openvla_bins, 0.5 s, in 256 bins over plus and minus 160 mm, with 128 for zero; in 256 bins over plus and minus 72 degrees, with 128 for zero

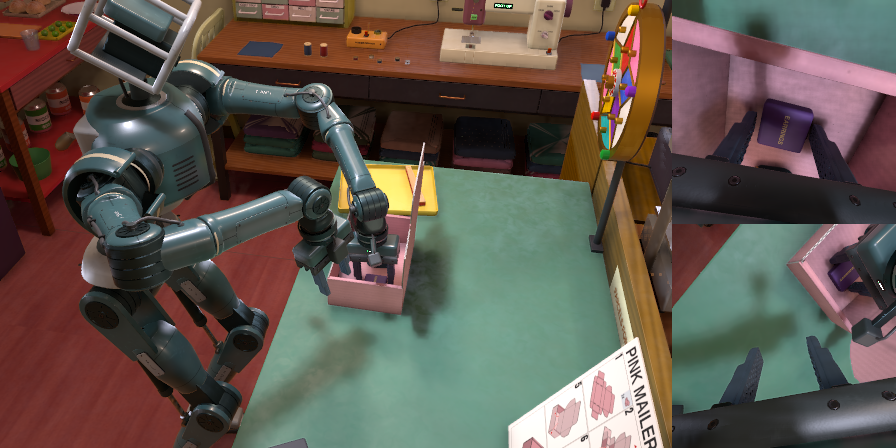R -2 104 1238, 21 72 67, 65 -61 45, 50. L 87 128 1444, 8 80 60, -98 -6 21, 60. Base. Camera 1848, -1 -80 -60

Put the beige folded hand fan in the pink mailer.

128 128 128 128 128 128 116 128 103 110 128 128 128 139 128 128 128
